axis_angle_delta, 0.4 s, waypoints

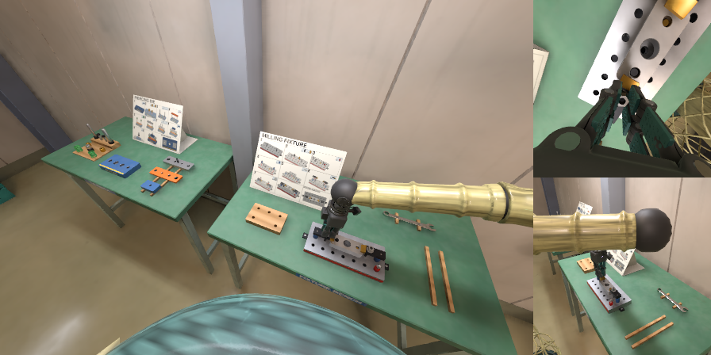R 580 -120 948, 0 0 -100, -100 -6 0, 13. Base. Camera 129 19 1641, 69 17 -70, 24 -97 0

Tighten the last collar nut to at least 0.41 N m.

position: 0.1 -0.1 0.1; rotation: 0.00 -0.01 -1.00 48.1; gripper: 0.8
base: 0.0 0.0 0.0
